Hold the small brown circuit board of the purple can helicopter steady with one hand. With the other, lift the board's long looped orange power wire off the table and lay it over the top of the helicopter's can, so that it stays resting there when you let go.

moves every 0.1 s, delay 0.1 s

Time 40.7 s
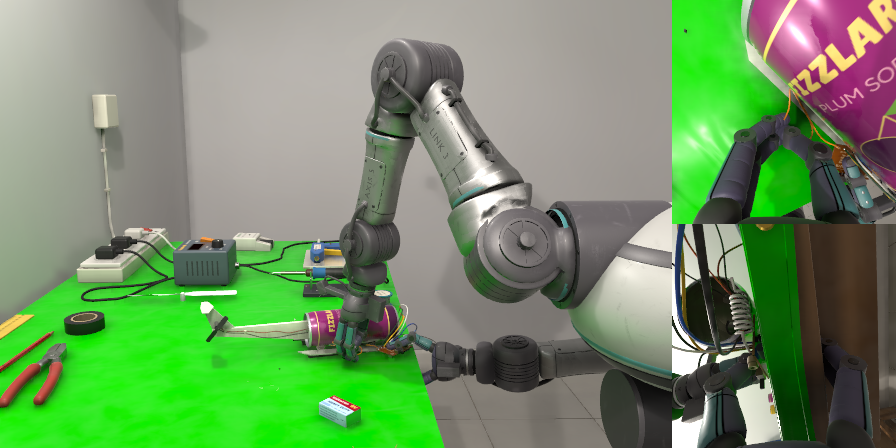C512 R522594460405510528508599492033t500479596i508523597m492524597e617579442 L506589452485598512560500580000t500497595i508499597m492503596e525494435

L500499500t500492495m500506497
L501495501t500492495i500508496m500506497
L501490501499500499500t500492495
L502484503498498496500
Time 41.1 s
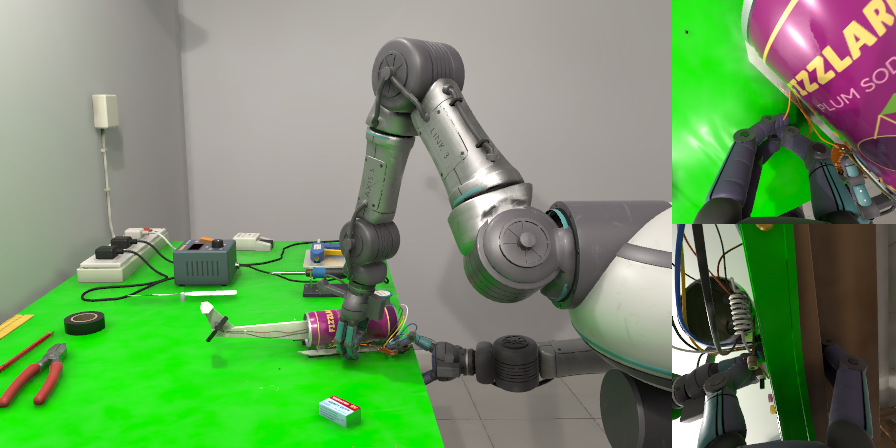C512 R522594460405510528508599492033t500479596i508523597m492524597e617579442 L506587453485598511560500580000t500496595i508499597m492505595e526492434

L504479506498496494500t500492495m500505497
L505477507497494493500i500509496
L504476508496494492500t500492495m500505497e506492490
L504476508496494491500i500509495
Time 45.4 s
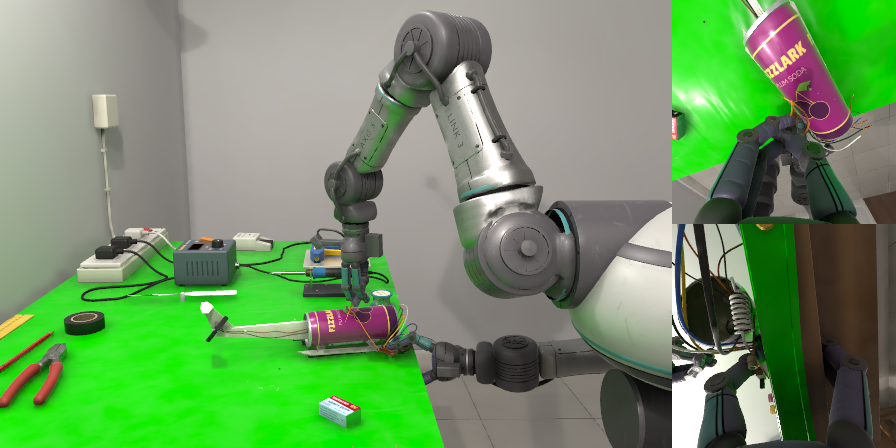C512 R522594460405510528508599492033t500479596i508523596m492524597e617579442 L507570461506600497544500590000t500491592i508503595m492510593e531490432

L484495523490487496500
Ri500490498m500491498 L489501521494487500500t500494496
L495508518499488504500
L499513516503489506500
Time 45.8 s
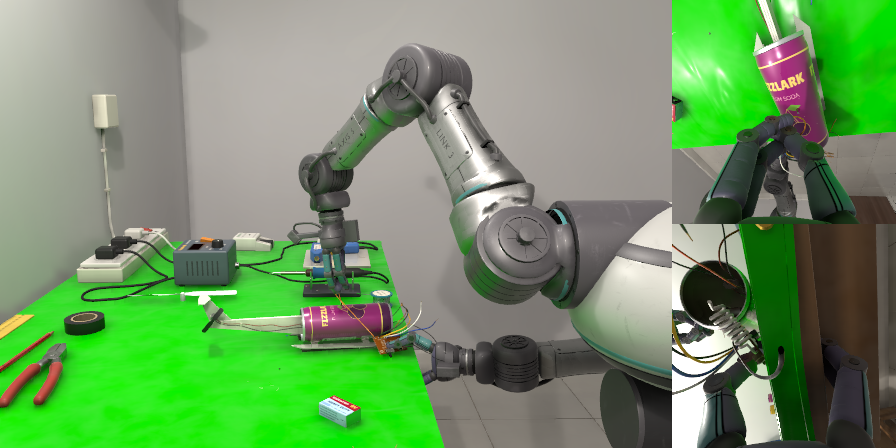C512 R522594460405510528508599492034t500478596i508523596m492523597e617579442 L502570470511599487525510596000t500490592i508502596m492511592e529498442

L500516515504490508500i500510494
Rt500512497 L501518515505490509500
L502519516505489508500
Rm500490498 L501524517505489508500
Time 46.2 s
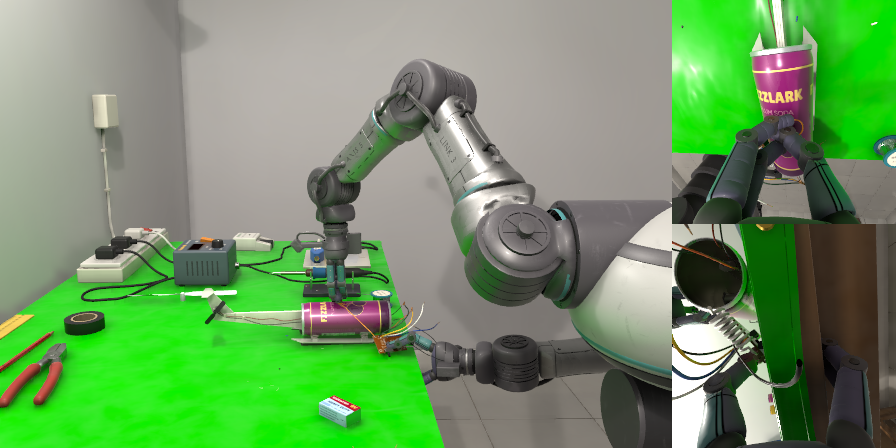C512 R522594460405510528508599492034t500478596i508523596m492524596e617579442 L502576476500600494508506599000t500490592i508503593m492512592e533501447

Rt500513496 L501528517504490508500t500496496i500507499m500501500
R499501501 L500498498499502498500t500505504i500502502m500496502
Lt500519514i500489507m500487506
Rm500490499 Lt500522512i500484506m500481506
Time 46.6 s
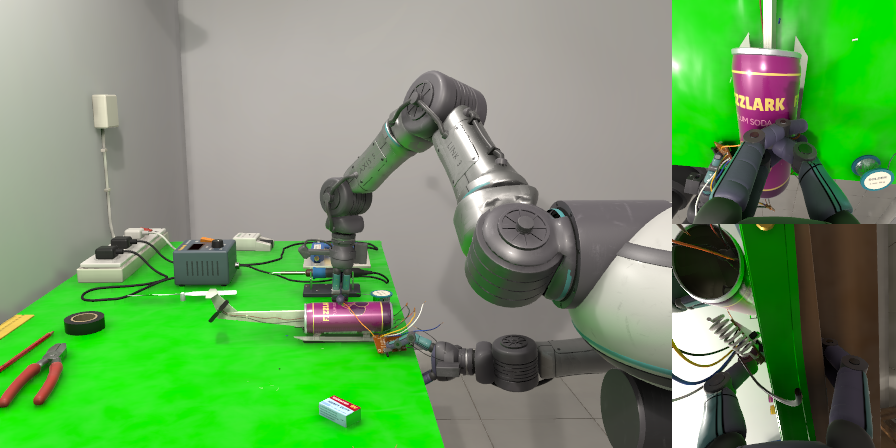C512 R522595460405510528508599492034t500478596i508522596m492523596e617579442 L502577479497600496503504600000t500481584i508510591m492514590e534502447

R500500501 Lt500524511i500484505
Lt500526510i500485504m500482506
L500500500t500524507i500486504m500485505
Lt500522506i500486505m500486505
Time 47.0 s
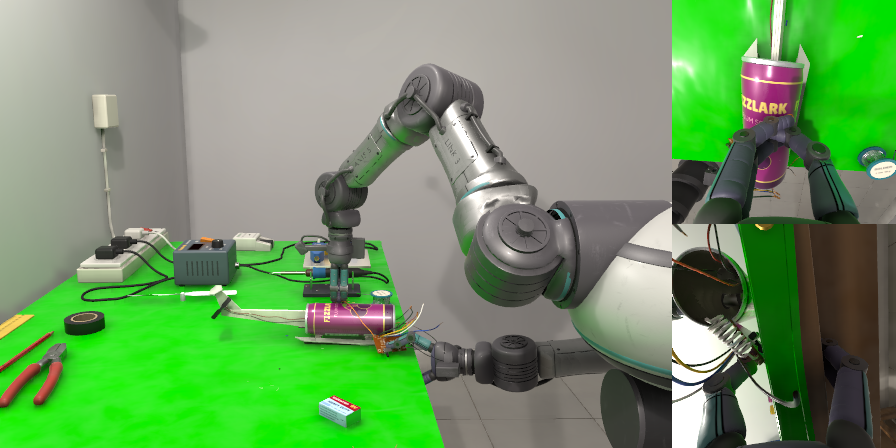C512 R522595460405510528508599492034t500478596i508522596m492523596e617579442 L502577478497600496503504600000t500496590i508501594m492503593e534502447

Lt500520505i500485505m500484505
Lt500528508i500491504m500491504
Lt500537507i500499501m500499501
Lt500526507i500505498m500505498
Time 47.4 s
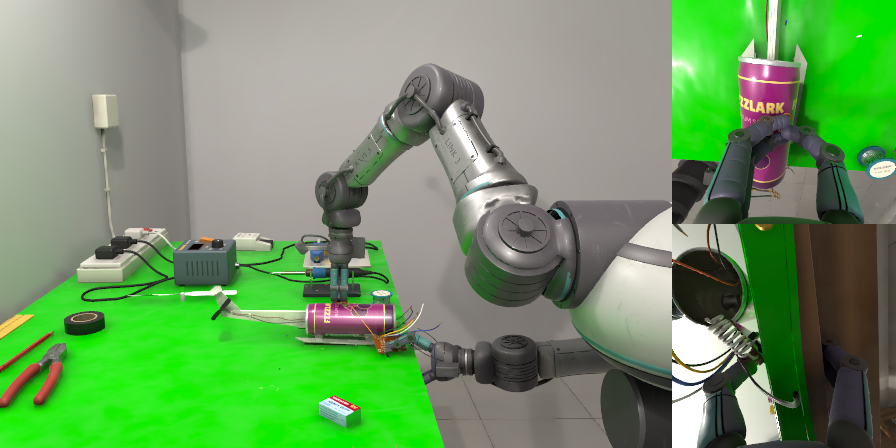C512 R522595460405510528508599492034t500478596i508522596m492523596e617579442 L502577478497600496503504600000t500506592i508499594m492501594e534502447

Lt500521506i500506498m500505498
L499500502500500500500t500516504i500505499m500503499
Lt500512501i500504499m500504499
R500500500500500500500 L499501502t500500498i500508499m500507499
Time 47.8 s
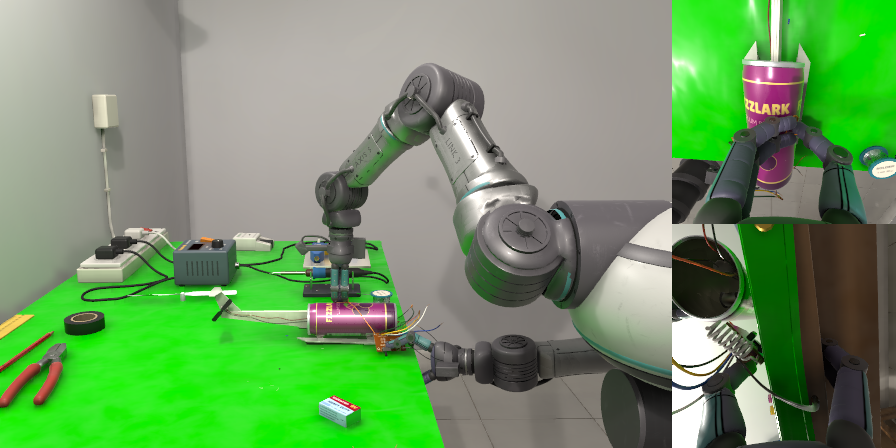C512 R522595460405510528508599492034t500477596i508522596m492523596e617579442 L502577478498600496504504600000t500512596i508505592m492506592e534502447

Lt500499497m500506499
Lt500498498m500506499
Ri500491499 Li500505498m500505498
hold
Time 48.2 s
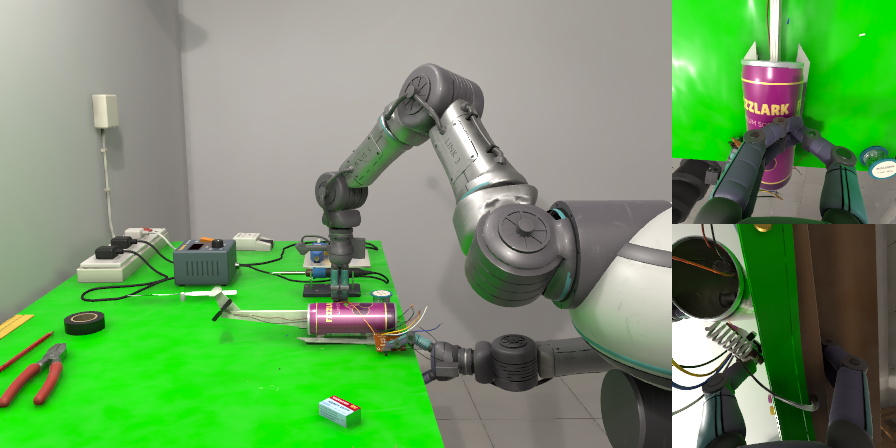C512 R522595460405510528508599492034t500477596i508522596m492523596e617579442 L502577478498600496504504600000t500512594i508510593m492510593e534502447

hold
hold
Lt500499499m500503498
Li500503498
hold
Lt500498499
Lm500504498
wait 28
Rt500515496i500489498m500490498 L499499502
Rt500516496m500489498 Lm500503498
Rt500516495 L499498501t500499499
Ri500489498 L499497501
